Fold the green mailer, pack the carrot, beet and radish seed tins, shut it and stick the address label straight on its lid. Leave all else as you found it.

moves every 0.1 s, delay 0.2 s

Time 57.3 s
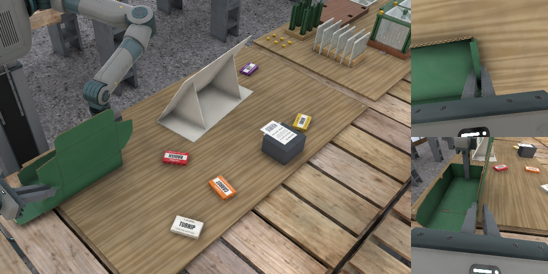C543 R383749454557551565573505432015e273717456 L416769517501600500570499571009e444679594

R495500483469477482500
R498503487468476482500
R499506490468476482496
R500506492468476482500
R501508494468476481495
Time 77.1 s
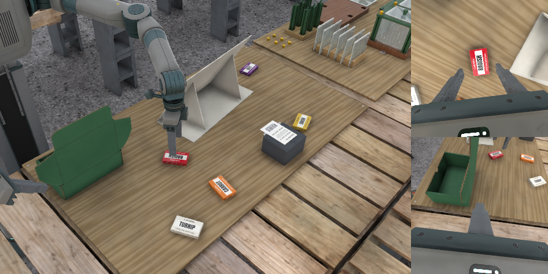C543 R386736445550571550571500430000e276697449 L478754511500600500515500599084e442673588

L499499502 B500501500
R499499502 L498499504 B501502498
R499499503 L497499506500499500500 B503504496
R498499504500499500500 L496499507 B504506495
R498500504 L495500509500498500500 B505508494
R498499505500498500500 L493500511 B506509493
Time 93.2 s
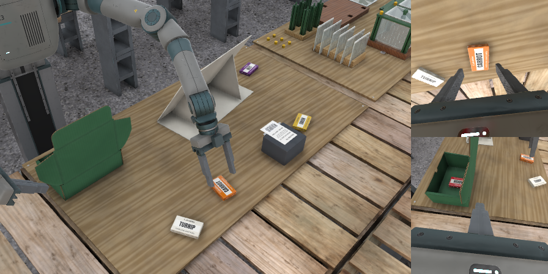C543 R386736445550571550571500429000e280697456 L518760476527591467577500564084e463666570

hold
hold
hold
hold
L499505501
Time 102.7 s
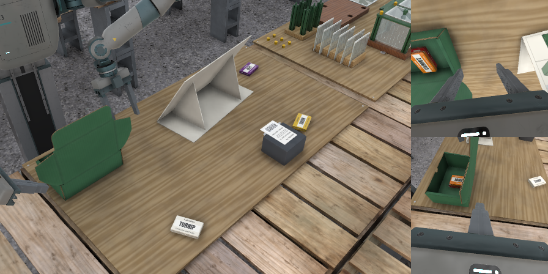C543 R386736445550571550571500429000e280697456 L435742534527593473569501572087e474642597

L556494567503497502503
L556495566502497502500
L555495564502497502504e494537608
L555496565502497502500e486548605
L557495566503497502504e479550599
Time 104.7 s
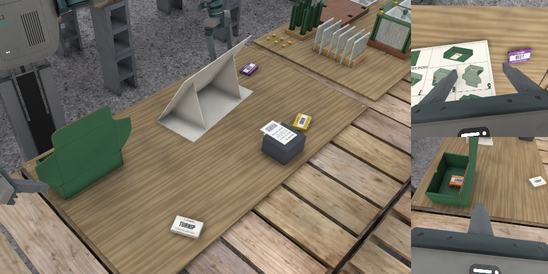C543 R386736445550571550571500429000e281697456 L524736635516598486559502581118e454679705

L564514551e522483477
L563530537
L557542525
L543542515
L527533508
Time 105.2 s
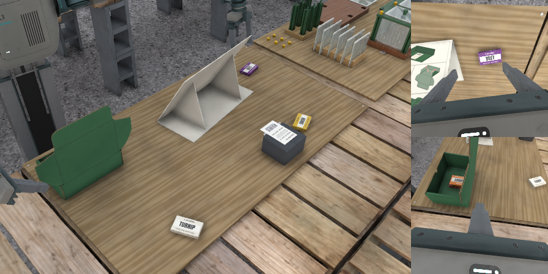C543 R386736445550571550571500429000e281697456 L548742655515598487558502581118e459675700

L514520504
hold
hold
hold
hold
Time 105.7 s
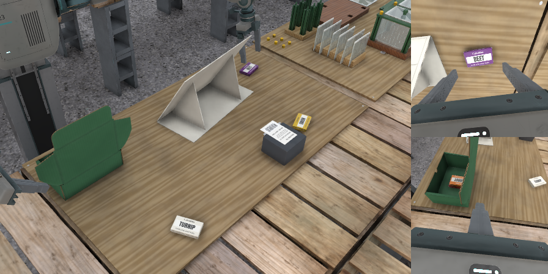C543 R386736445550571550571500429000e280697456 L557753658516598488558501582118e466670691

hold
hold
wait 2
L497497498
L496497498
hold
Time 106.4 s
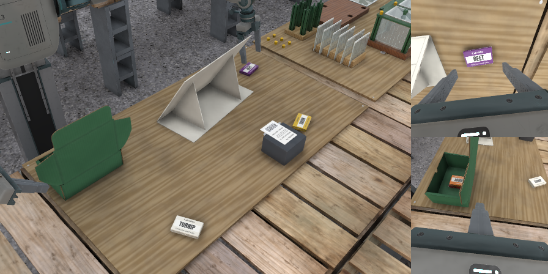C543 R386736445550571550571500429000e280697456 L557753658517598488558500582118e466670691

hold
hold
hold
L497513502500499500500
L496528503500498500500
L496538504
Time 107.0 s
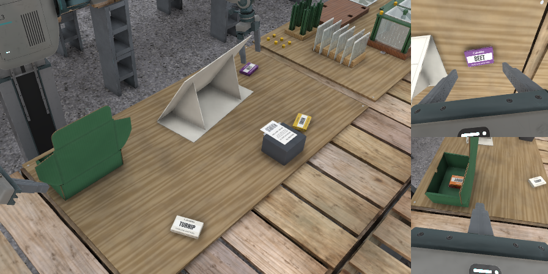C543 R386736445550571550571500429000e280697456 L557753657517598488558500582118e465671692

L497539503500498500500
L498532503
L498525502
L498516501
Re503499500 L498510500e503504495
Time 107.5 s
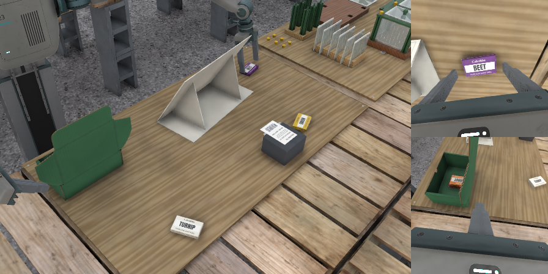C543 R386736445550571550571500429000e280697456 L556766658516598489556500583118e467671689

L498505500500500499500
L498502500500500499460
L498500501500500499460
L499498500500500500460
L499498500500500500490
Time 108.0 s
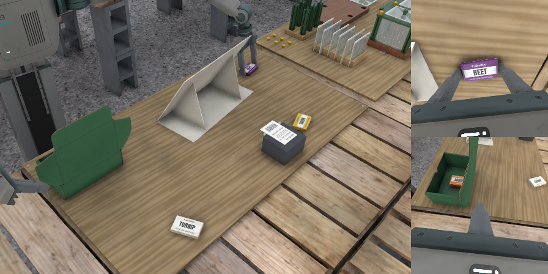C543 R386736445550571550571500429000e280697456 L556770658517598489556500583089e468672687

L499498500500500500490
L498498500500500500490
L498497500
L497494500
L496490500
L491483500
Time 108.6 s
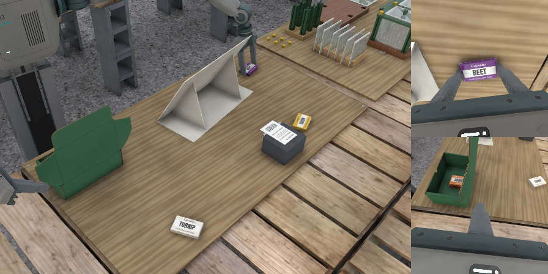C543 R386736445550571550571500429000e280697456 L556770658517598489556500583089e468672687

L484476500
L468466499
L452457498
L438453497
L431453494
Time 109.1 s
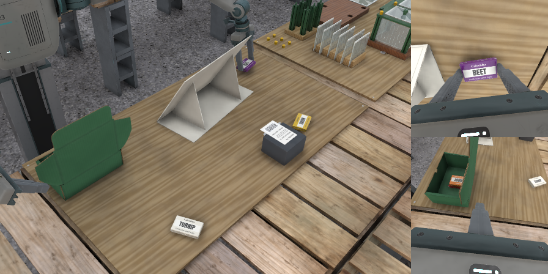C543 R386736445550571550571500429000e280697456 L550763658517598489556500583089e464672694

L427458487
L427464477e466507531
L429471465e477505520
L432478455500501501500e488503510
L437485445500502501500
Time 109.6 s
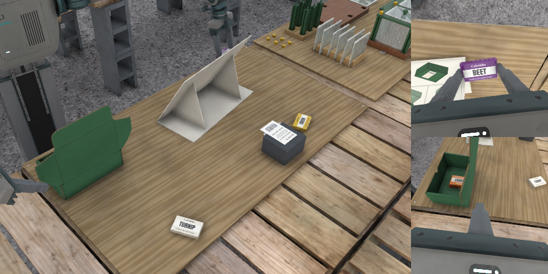C543 R386736445550571550571500429000e280697456 L525747654518598489555499583089e447675713

L441490439
L444494434499503501500e520494483
L445497432499503502500e527494476
L446500431499504502500e532493470
L446500431e537491463
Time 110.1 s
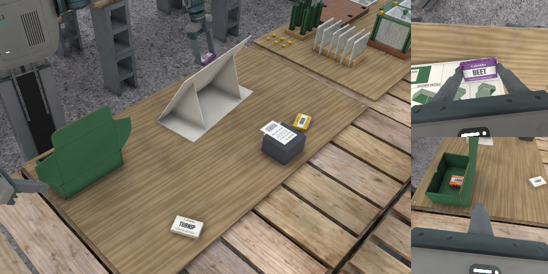C543 R386736445550571550571500429000e281697456 L503742632518598489557498582089e446675714

L446500431500504501500
L445500432500504501500
L445500433499504501500
L445500434499504501500
L445501434499504501500
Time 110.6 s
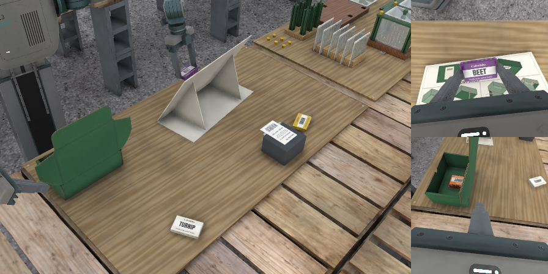C543 R386736445550571550571500429000e281697456 L483742606517598488560499580089e459671700

L445500434499504501500e541486419
L445501434500504500500e539485410
L444500435500504500500e534487405
L444500435500505500500e528488401
L444500436e520489397
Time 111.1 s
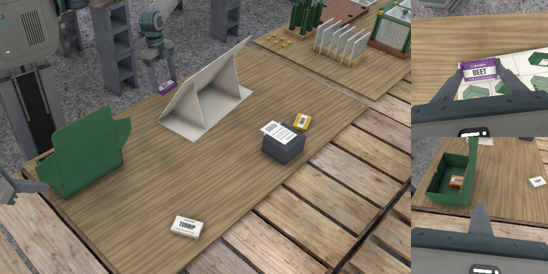C543 R386736445550571550571500429000e280697456 L462743580516598487564499577089e475666673

L444500435499504501500
L444501435499504501500
L444501435
L444501436499503501500e488498397
L444500436499503500500e483498402
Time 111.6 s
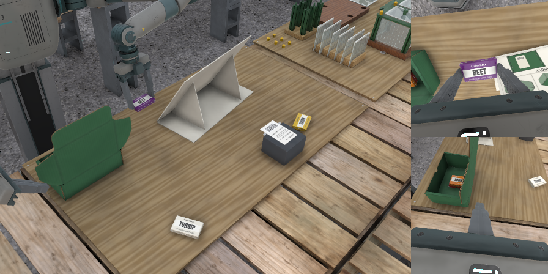C543 R386736445550571550571500429000e280697456 L442743555516598487568499573089e483662634

L445500436499503500500e475498404
L445501436e469501408
L445501435e465502413
Re504503501 L446502435e461505419
L446501434499501501500e458506425
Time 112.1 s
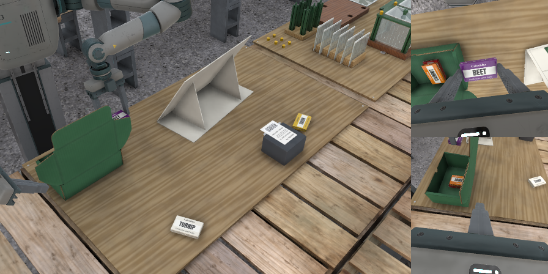C543 R386736445550571550571500429000e280697456 L421744530515598486570499571089e476661596

L448502434e453508429
L450502435e453507436
L460502446
L471502459
L484501476
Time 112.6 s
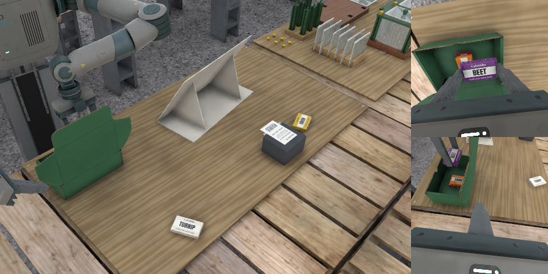C543 R386736445550571550571500429000e280697456 L401745505515598487571499571089e460663566

hold
hold
hold
hold
hold
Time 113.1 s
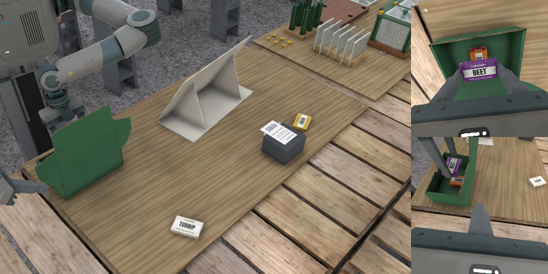C543 R386736445550571550571500429000e280697457 L395746496514598485571500571089e452664557

hold
hold
L502500503
hold
hold
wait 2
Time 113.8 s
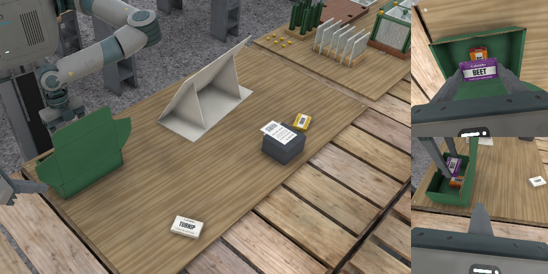C543 R386736445550571550571500429000e280697457 L396746496514598485571500571089e452664557

L504511498
L507524495
L508534494
L507537495
L504531497
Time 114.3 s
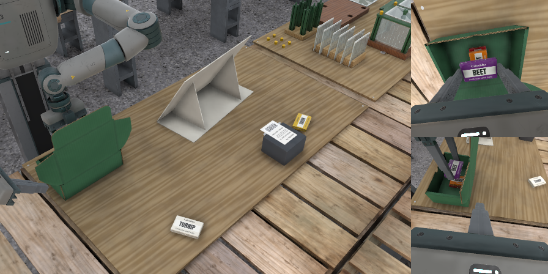C543 R386736445550571550571500429000e280697457 L397750495514598486571500571089e452666557

L502525500e497516498
L501516501
L500511502
hold
L500503501500500500531
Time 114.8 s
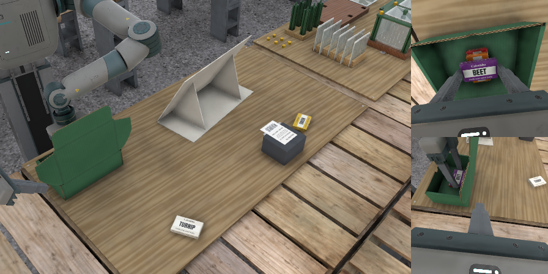C543 R386736445550571550571500429000e280697456 L398761494514598486571500571089e452674557

hold
hold
hold
hold
L500498502
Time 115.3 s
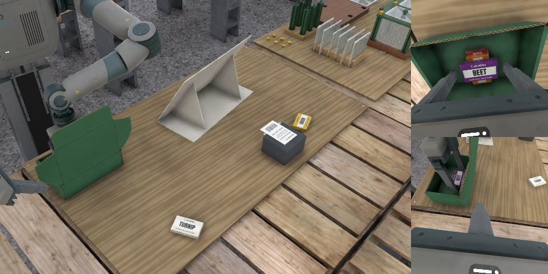C543 R386736445550571550571500429000e280697457 L398763494515598486571500570120e451675557

L501499502499500499500
L502503500493500492500
L504507498486500485500
L504510497480500480500
L504510496477500478500
L502510497482500483500e485513487
L501509499488501489500e489511491
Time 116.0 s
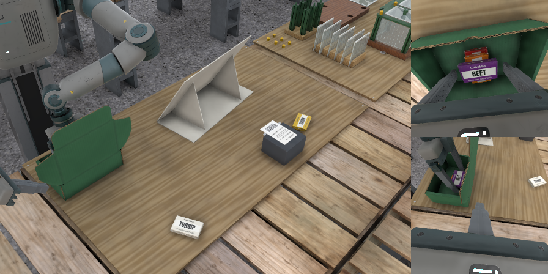C543 R386736445550571550571500429000e280697457 L399764493526593476571499571120e449676555

L501509500e493509495
L500508501e495508497
L500506501e498505499
L500503501e500502500
hold
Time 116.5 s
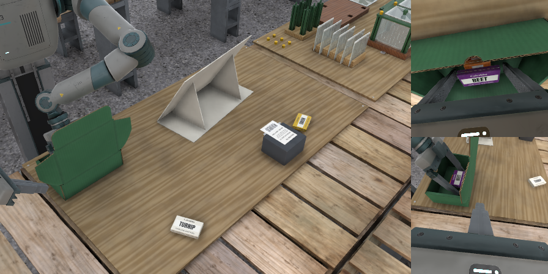C543 R386736445550571550571500429000e280697456 L400769492539583461571500570120e445680551

hold
hold
R502503509 L500503501
R502507516 L500507501500499500500
R497507523 L500509501
R489505523 L500511501
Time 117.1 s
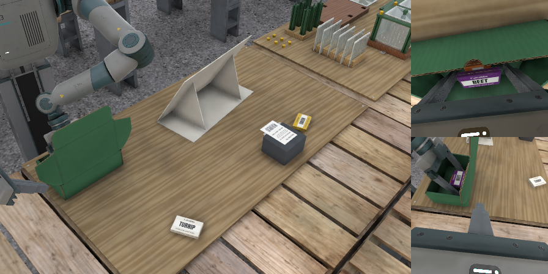C543 R386736445550571550571500429000e280698456 L400769492539583460571500570120e445680551

R485502519 L500512501
R486500514500501500510
R491500515
R497500519500500500535
R504500524
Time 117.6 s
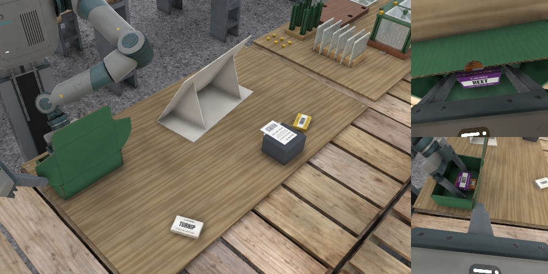C543 R383738453550571550571500429000e274700457 L400769492540582459571500570120e444681551

R510499526500499500523
R516499527
R521498526501500500510
R524500524
R526500522500500500494
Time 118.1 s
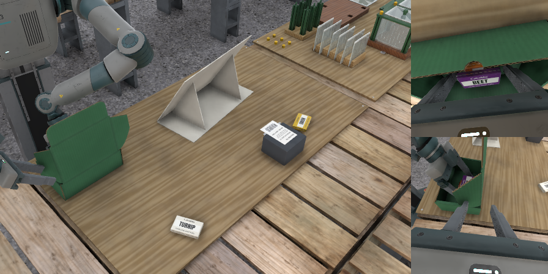C543 R383738461550571550571500429058e272701458 L400769492540582459571500570120e444681551

R526499520
R525499517500500499478
R523499514
R520499510500501499482
R516499507
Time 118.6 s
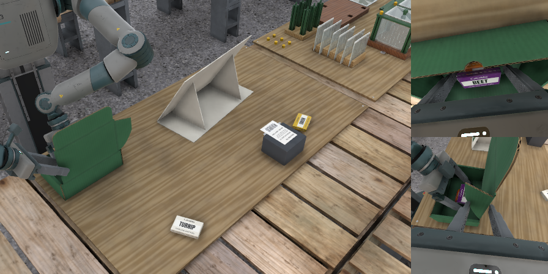C543 R392738469550571550571500430046e278703458 L400769492540582459571500570120e444681551

R511500505500501500486
R506500504
hold
R501500503
hold
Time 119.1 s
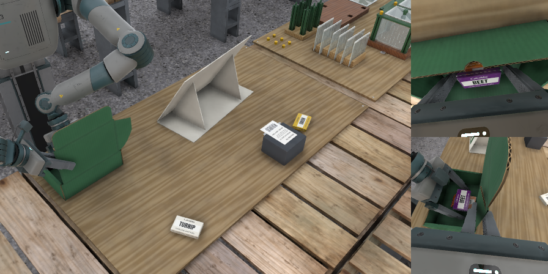C543 R398738472550571550570500429014e283703458 L400769492540582459571500570120e444681551

R500500501
R500500500500500500493
R500500500500500500493
R501500500500500500493
R501500499500501500495
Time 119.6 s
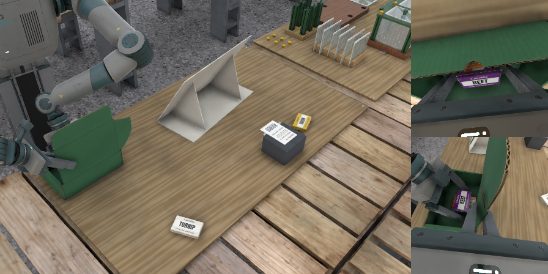C543 R398738472550571550570500429014e283703458 L400769492540582459571500570120e444681551

R501500499500501500495
hold
hold
R501500500
hold
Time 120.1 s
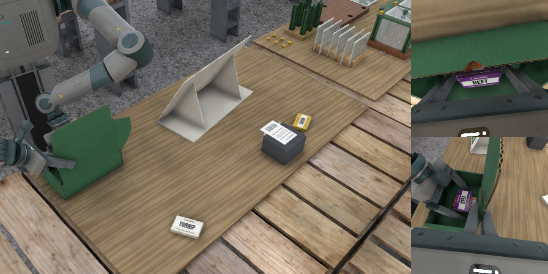C543 R398738472549571551572501430008e284703458 L400769492540582459571500570120e444681551

R500500501
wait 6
R501501499
hold
hold
hold
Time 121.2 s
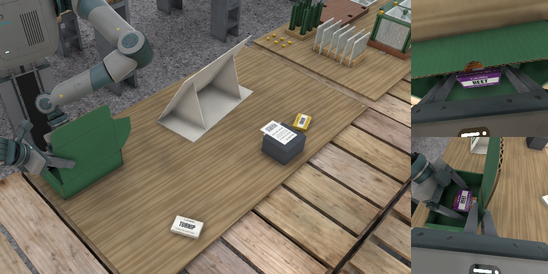C543 R398738473549571550572500430008e283703458 L400769492540582459571500570120e444681551

L501504501501498501500
L501495501
L501479501501497501500e503484500
L501461502e505473501
L503445511e511462506
Re501500500 L506441522501500500492e517458513
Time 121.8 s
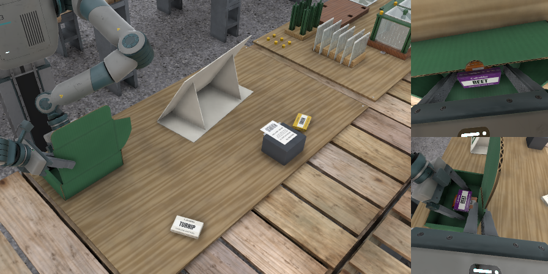C543 R398738472549571551571501430008e283703458 L400769492540583461571500571120e444680551

L516443534501505500500e529456527
L526449543503512500482e543456545
L533457545504522500500e550457561
L534465544506530500484
L533472540507535500500
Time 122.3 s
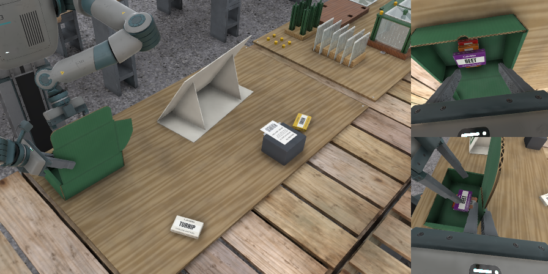C543 R398738472550570550570500429008e282703458 L404748500539583460573499569096e452665557

L531476536507538500484
L530480532507538500500
L531483528507539501484e532475588
L532486524507539501500
L534488521507539501484
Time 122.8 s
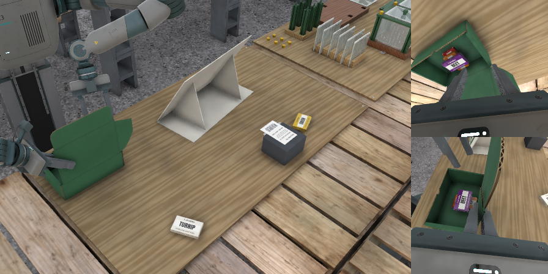C543 R398738472550570550570500429008e282703458 L417737515519587455595495531064e472651588

L535491517506538500500e510480561
L536493514506536500484
L537496508506535500500
L539498503506534500500e505509521
L540500494506534500484e505520505
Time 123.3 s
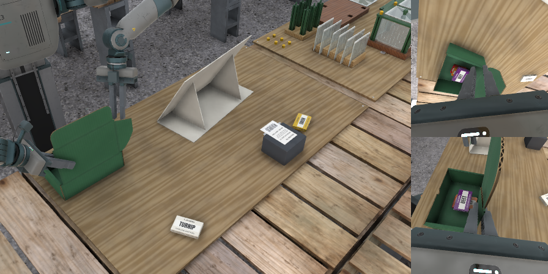C543 R398738472550570550571500429008e282703458 L430733523496591459598495480016e479643615

L541503483506534500500
L535505472505531500500
L524507464503523500500
L511507463502514500500
L501506469
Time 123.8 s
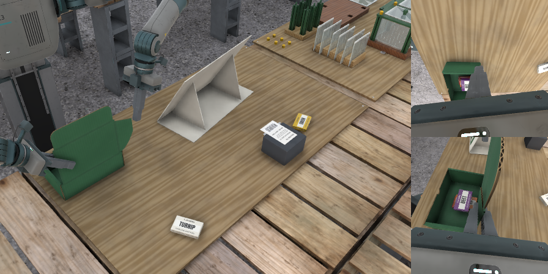C543 R398738472550570550571500429008e282703458 L445733519481594473580499440000e480648617

L492506477
L484507485e494502476
L479508493498500500500e496500485
L477506504497500502500
L478503512496500503500
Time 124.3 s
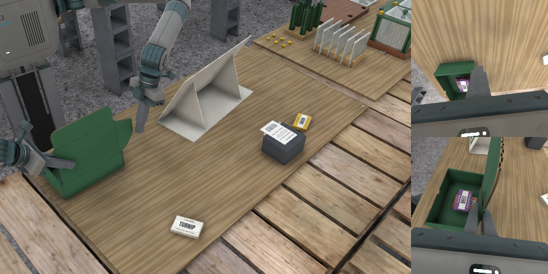C543 R398738472550570550571500429008e282703458 L446736508477595477572501431000e478651605

L483500516495500505500
L485500514493500506510
L483499509492500508500
L479500502491500509532
L475499495490500510500
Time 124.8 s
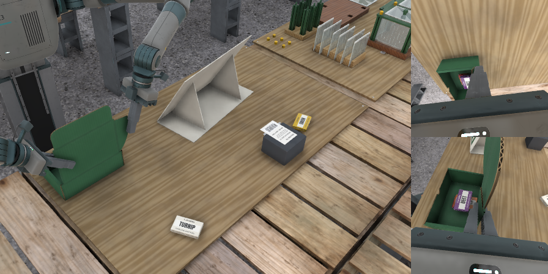C543 R398738472550570550571500430008e282703458 L439738511474592473572500431003e479652608

L473499489489501511523
L474499483488501511500
L475499479488500511510e501522497
L477500477489500511500
L478499475490500510494
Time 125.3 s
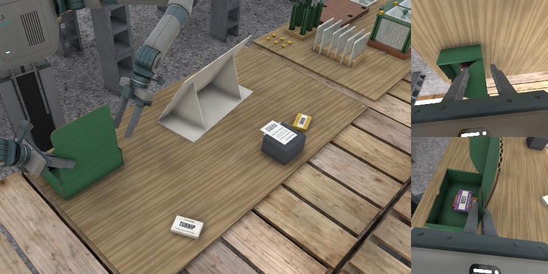C543 R398738472549571551572500430008e283703458 L431738509462584461572500431058e481659614

L481499475491500509500
L485499477493499507480
L489499479495499504500
L491499482497500502482
L492499486
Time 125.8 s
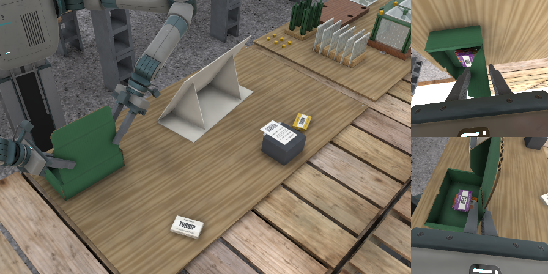C543 R398738472550571550570500429008e282703458 L423738500452573451572501430046e481667611

L495499491499500500486
L496499497
L496500500500499500493
L497500501500500500493
L498500500500499500495
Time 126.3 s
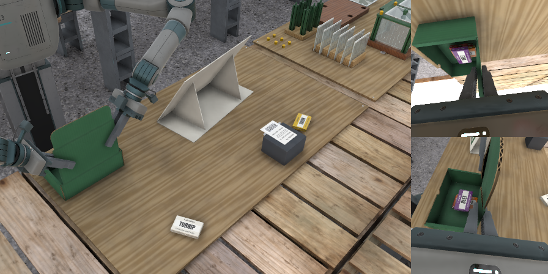C543 R398738472550571550571500430008e282703458 L421738494451571449572500430014e480669607

L498500500500499500495
L498500500500498500495
L498500500500498500500
hold
hold
R501501501500501500500 L498499500500498500510
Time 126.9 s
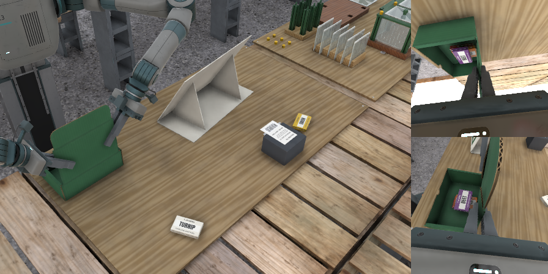C543 R398738472549571551572500430008e283703458 L421738495450571450571500429009e480670607

R502501500500500500500 L498496500
L499487500e499489499
L500474500
R501501501 L499459499
L496447498
L490439493e496468493
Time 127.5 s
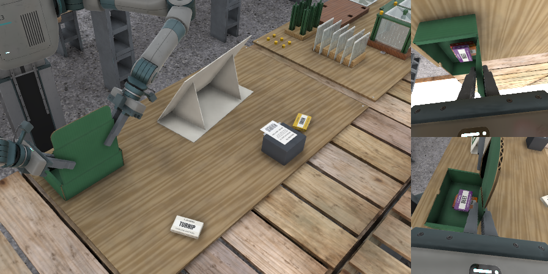C543 R398738472549570551572500431008e283703458 L420735494451571450572500430019e480667607

L483437487500500500505e493465485
L471438479e488462473
L462444474500500500517
L457457471
L456471471500500500516
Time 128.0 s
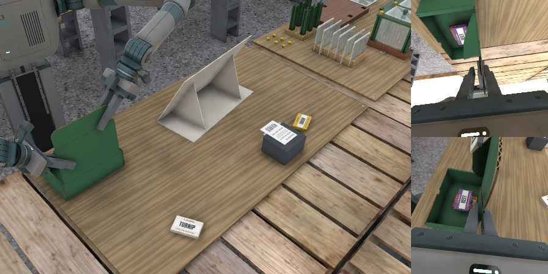C543 R399738472549570551572500430008e283703458 L416714491451571449572500431024e478655604

L457481471e479482457
L458486474500500500520e479482461
L462490489
L466493506
L470498519
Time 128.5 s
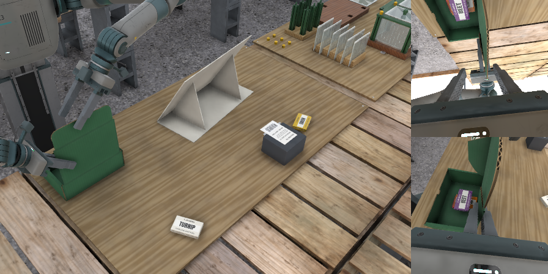C543 R399738472549570551572500430008e284703458 L400702480451571450572500430076e471645589

L474502524
L475506523
L477511521
L479516519e498496498
L482520517
